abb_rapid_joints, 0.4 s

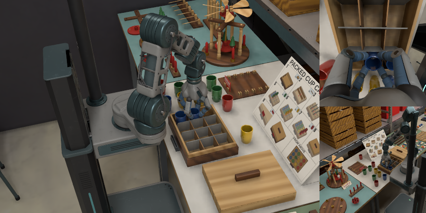R joints 72 -112 12 132 -1 36 -97, 329 27 76, -1 0 -100, -73 69 1, 42, tips 0 -29 157, 30 0 157, 0 32 157, -29 0 157. Torso joints 589. Base. Camera -40 -1197 1142, 14 77 -63, 97 -24 -7
MoveAbsJ [72.3,-111.8,12.5,131.8,-0.7,36.1,-96.6], vmax, fine, tool0;
g_MoveTo 41.9;
Set_thumb [0.0,-29.2,156.6];
Set_index [30.4,0.0,157.0];
Set_middle [0.0,31.7,156.6];
Set_ring [-28.8,0.0,157.2];
Set_torso [589.3];
Set_base [0.0,0.0,0.0];

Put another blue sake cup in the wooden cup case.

MoveAbsJ [72.3,-111.9,12.0,131.8,-0.7,36.5,-96.6], vmax, fine, tool0;
g_MoveTo 46.6;
Set_thumb [0.0,-32.6,156.8];
Set_index [33.9,0.0,157.0];
Set_middle [0.0,35.0,156.7];
Set_ring [-32.0,0.0,157.4];
